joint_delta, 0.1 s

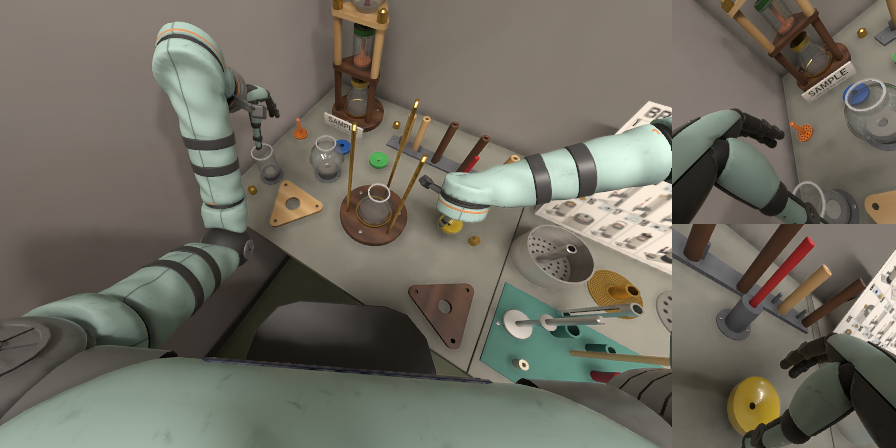R joints 96 63 -113 128 -160 107 -60, 413 -267 835, 0 -1 -100, 51 -86 1, 68, tips 13 -1 105, 18 80 105, 3 80 105. L joints 47 4 9 115 69 -153 62, 531 185 972, 0 0 -100, -99 17 0, 81, tips 13 10 103, 18 -89 104, 3 -90 105. Torso joints 220. Base. Head 4 55. Camera 141 4 1321, 43 4 -90, 7 -100 -1

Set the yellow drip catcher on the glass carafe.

R491498500495496493504500t500500500i500500500m500500500 B500500500
